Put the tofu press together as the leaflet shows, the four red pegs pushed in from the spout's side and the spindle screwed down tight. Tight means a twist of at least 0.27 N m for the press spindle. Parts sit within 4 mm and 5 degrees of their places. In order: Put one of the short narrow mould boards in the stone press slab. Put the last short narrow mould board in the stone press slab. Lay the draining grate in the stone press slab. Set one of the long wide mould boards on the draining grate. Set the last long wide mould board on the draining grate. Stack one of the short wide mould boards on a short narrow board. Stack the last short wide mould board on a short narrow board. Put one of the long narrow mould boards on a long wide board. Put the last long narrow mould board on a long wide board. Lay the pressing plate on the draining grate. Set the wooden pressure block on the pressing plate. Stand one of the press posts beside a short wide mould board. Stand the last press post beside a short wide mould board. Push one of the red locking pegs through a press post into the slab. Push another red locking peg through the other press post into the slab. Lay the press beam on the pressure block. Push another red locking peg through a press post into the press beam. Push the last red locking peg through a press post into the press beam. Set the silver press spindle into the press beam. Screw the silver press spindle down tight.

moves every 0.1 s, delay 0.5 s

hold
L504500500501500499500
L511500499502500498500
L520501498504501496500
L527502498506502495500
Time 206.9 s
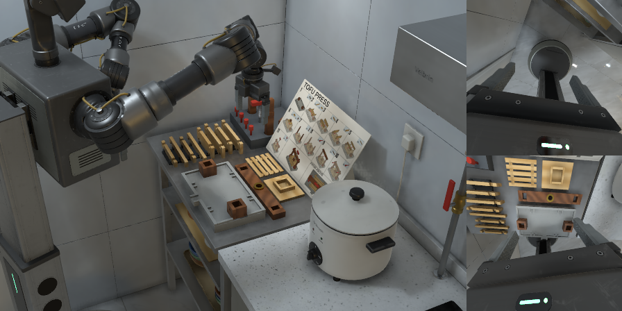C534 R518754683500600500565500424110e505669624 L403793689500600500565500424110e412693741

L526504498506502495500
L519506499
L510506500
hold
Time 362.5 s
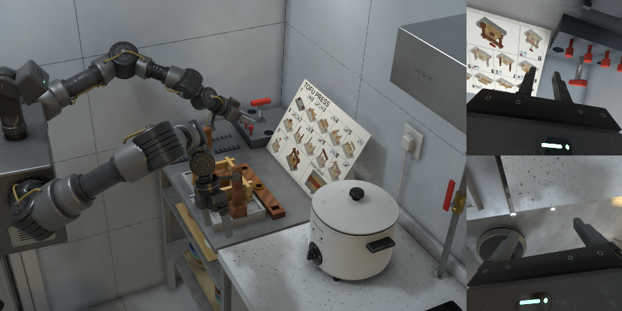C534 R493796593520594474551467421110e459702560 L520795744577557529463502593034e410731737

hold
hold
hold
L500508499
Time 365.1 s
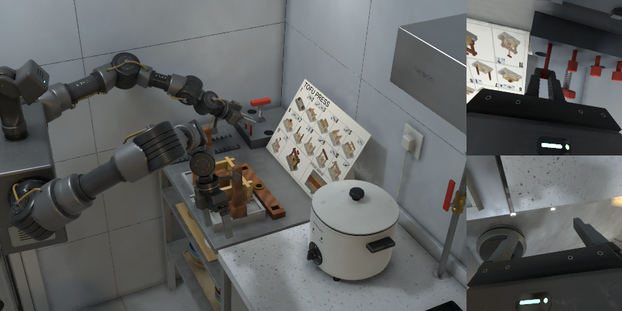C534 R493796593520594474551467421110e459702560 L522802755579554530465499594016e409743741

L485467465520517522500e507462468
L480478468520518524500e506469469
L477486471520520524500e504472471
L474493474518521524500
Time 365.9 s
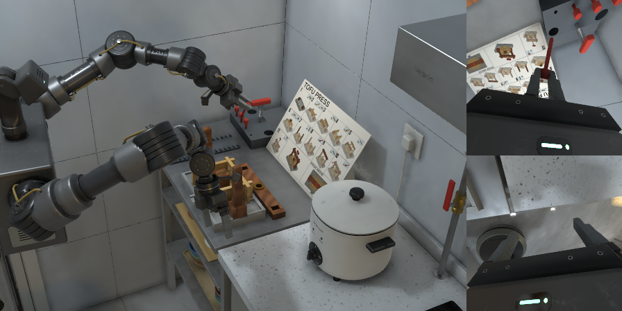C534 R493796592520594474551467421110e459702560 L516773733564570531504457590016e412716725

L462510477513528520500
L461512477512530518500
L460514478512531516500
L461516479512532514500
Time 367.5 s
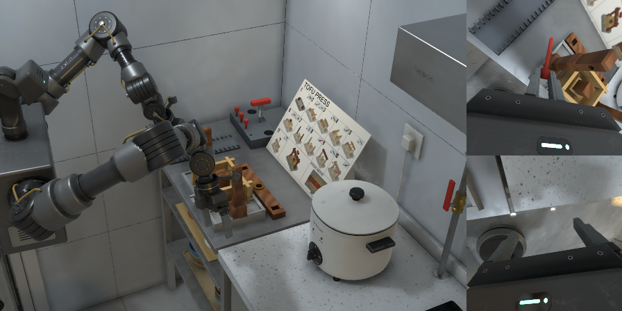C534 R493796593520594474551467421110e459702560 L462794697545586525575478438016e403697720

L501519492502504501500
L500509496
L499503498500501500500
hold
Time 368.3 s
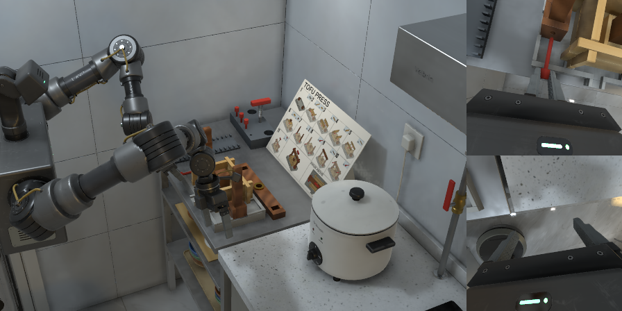C534 R493796593520594474551467421110e459702560 L458816686550584523542500409016e418712710

L502498502501500500500
L504499502
L505500502
L505500502
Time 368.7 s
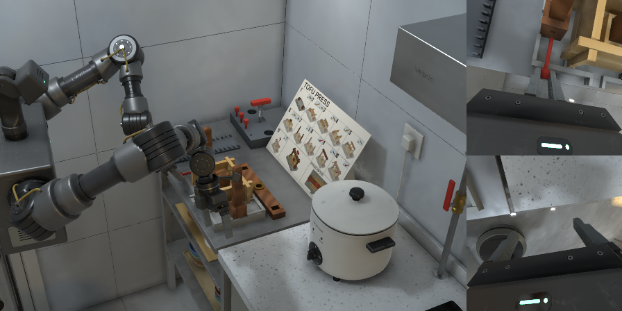C534 R493796593520594474551467421110e459702560 L458817686550584522541500409016e418712710

L505500503
L505500503
L505500503e499499501
L506500503
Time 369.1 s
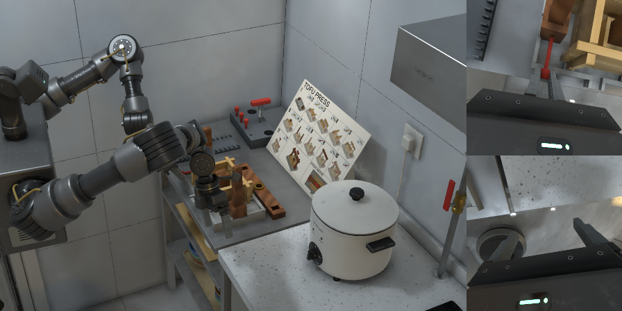C534 R493796593520594474551467421110e459702560 L459816686550584523541501409016e417712710

L506499502
L505500502
L505500502
L505500503
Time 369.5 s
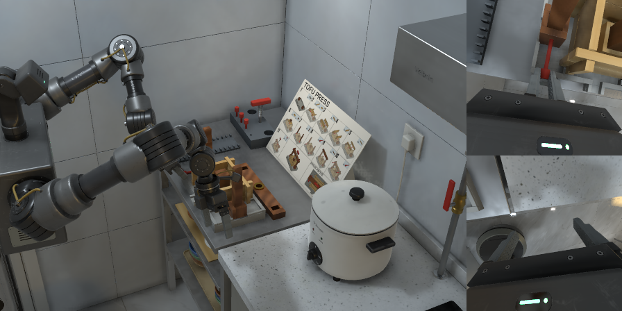C534 R493796593520594474551467421110e459702560 L461816687550584523541501409016e417713712

L505500502
L505500502
L505499502
L505499503
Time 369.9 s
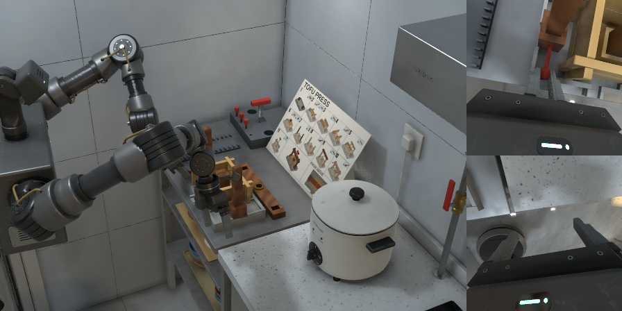C534 R493796593520594474551467421110e459702560 L463816688550584523541501409016e417713712

L505500502
L505500502
L506500502
L506500503
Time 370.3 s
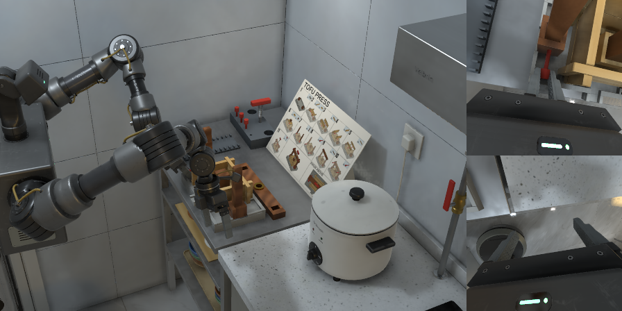C534 R493796593520594474551467421110e459702560 L466816690550584523541501409016e417713713

L505500503
L505499503
L506499502
L506500502
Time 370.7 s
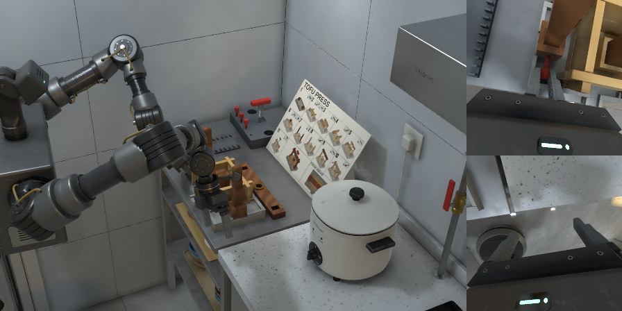C534 R493796593520594474551467421110e459702560 L468816690550584523541501409016e417714714

L505500502
L505500503
L505500502
L505500502
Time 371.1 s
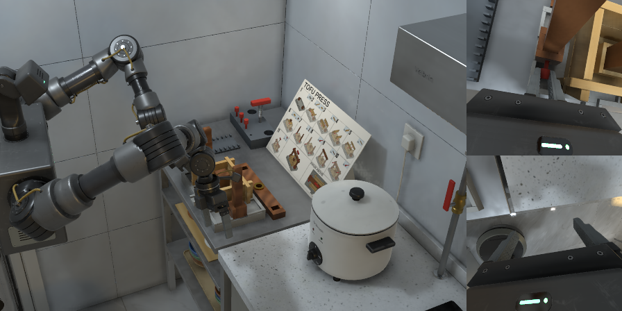C534 R493796593520594474551467421110e459702560 L470816692550584523541501409016e417714715

L504500502
L502500501500500499500
hold
hold
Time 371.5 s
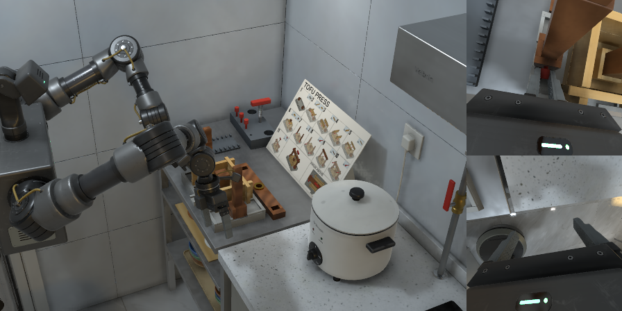C534 R493796593520594474551467421110e459702560 L473816693550584523541501409016e417715715

L500500500500500500500
hold
hold
hold
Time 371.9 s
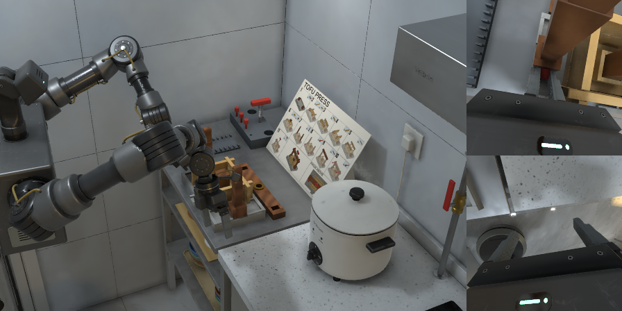C534 R492796592520594474551467421110e459702560 L473816693550584523541500409016e417716716

L501500500500500500510
L501500500500500500508
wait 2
L500500501
L495500499
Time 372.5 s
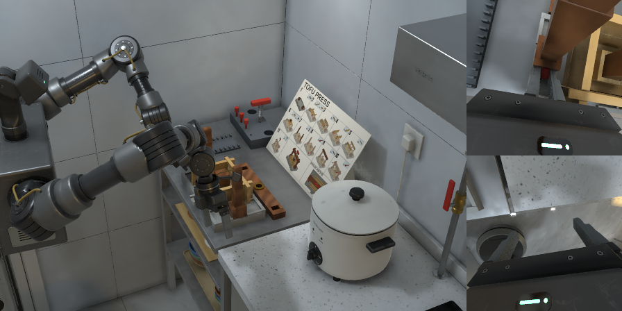C534 R493796593520594474551467421110e459702560 L473816693550584523541500409016e417716716

L489499496
L481495491501502499500
L475489488502505498500
L478475490504508497500
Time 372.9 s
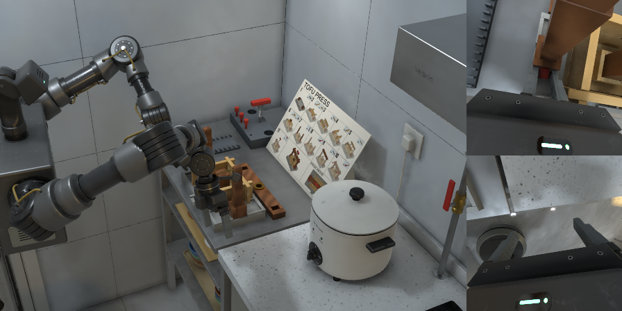C534 R493796593520594474551467421110e459702560 L473816693550584523541500409024e417716716

L486461493506510497500
L493454497506510497500
L495456498505510497500e476466500
L494468499504507498500e481474499
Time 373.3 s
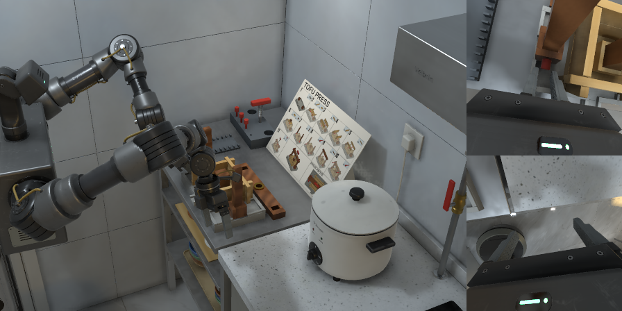C534 R493796593520594474551467421110e459702560 L468815690551583522539501408024e416714715

L492480498
L494490498
hold
hold
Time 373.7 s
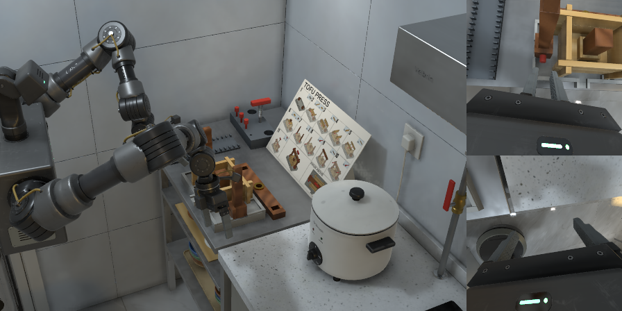C534 R493796592520594474551467421110e459702560 L462799688558579521526506404024e410702714

hold
B500500494
L499500500 B500500480
L500500499 B500500464
